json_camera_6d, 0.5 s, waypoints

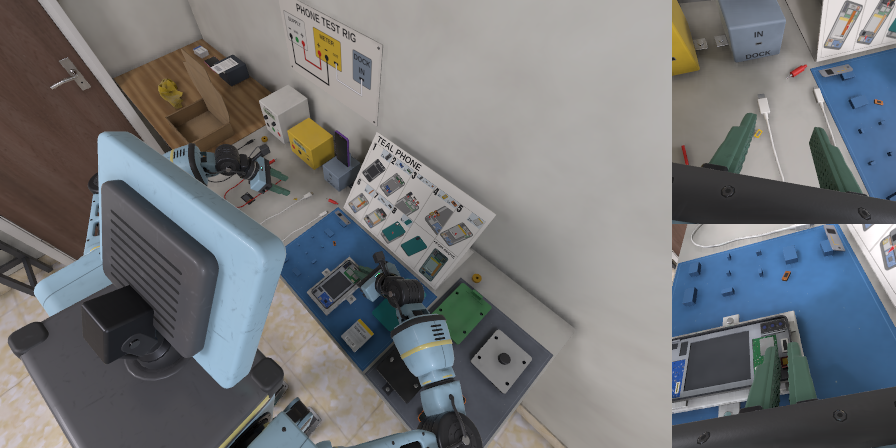R 75 145 973, -47 -13 87, 75 -58 31, 9. L -172 -131 1071, 71 27 65, 18 82 -54, 54. Base. Camera 945, -5 -53 -85
{"right": {"position": [0.075, 0.145, 0.973], "rotation": [-0.469, -0.801, -0.372, 0.749, -0.584, 0.313], "gripper": 0.009}, "left": {"position": [-0.172, -0.131, 1.071], "rotation": [0.685, -0.499, -0.530, 0.181, 0.822, -0.540], "gripper": 0.054}, "base": [0.000, 0.000, 0.000]}

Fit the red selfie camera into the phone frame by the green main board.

{"right": {"position": [0.075, 0.147, 0.975], "rotation": [-0.472, -0.801, -0.369, 0.749, -0.585, 0.312], "gripper": 0.009}, "left": {"position": [-0.172, -0.131, 1.071], "rotation": [0.685, -0.499, -0.530, 0.181, 0.822, -0.540], "gripper": 0.054}, "base": [0.000, 0.000, 0.000]}
